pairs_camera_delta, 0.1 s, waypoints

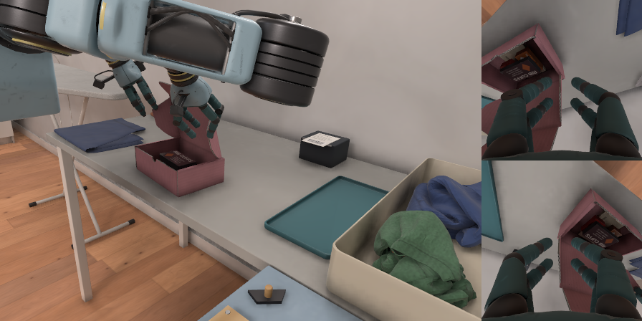R -88 -76 788, 19 68 70, -96 -1 27, 27, tips 19 -21 131, 19 22 131, -19 22 131, -19 -22 131. L -264 -155 957, 36 75 56, -31 -47 83, 27, tips 19 21 132, 19 -22 131, -19 -22 132, -19 22 131. Base. Camera 404, 5 -93 -38

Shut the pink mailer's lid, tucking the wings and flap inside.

R: position x=+10 y=+3 z=+19 rotation rx=+3.3 ry=-2.6 rz=-2.9 grip=-6 thumb thumb_x=+0 thumb_y=+1 thumb_z=+0 index index_x=+0 index_y=-1 index_z=+0 middle middle_x=+0 middle_y=-2 middle_z=+0 ring ring_x=+0 ring_y=+4 ring_z=+0 | L: position x=+20 y=+8 z=+9 rotation rx=+0.7 ry=+1.0 rz=-3.4 grip=-9 thumb thumb_x=+0 thumb_y=-4 thumb_z=-1 index index_x=+0 index_y=+3 index_z=+0 middle middle_x=+0 middle_y=+2 middle_z=+0 ring ring_x=+0 ring_y=-2 ring_z=+0 | base forward=+0 left=+0 turn_left=+0.0
